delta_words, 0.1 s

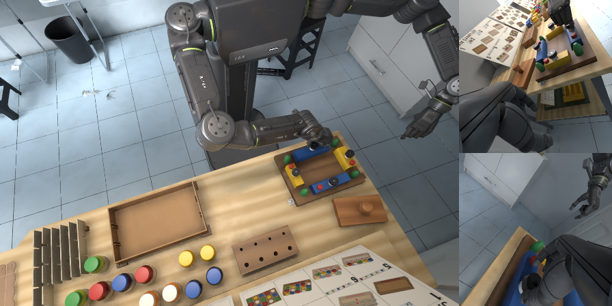R 319 805 438, 0 100 -1, 97 0 23, 26, tips 8 11 104, 13 61 105, 5 37 62, -8 33 55, -18 33 49. L 638 769 456, 0 100 0, 65 0 76, 26, tips 13 -12 105, 13 -65 105, 5 -37 62, -8 -33 55, -18 -33 50. Base. Camera 845, -1 90 44, 100 1 0

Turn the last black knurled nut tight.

R left 16 away 12 tipaway 0 close 8t508509500i500499500m500500499r500500500l500500500 L right 2 down 1 away 2 tipaway 0t500501500m500500500r500500500l500500500 B500500500
